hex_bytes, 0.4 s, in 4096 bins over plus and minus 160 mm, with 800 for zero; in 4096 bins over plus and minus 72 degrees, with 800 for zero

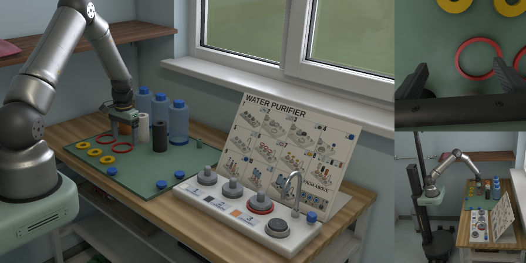R -257 700 1441, 0 100 0, -81 0 58, 91. Base. Camera 765, 1 42 91, 100 -2 0

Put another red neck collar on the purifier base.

7859578FD8008008002C3800800800
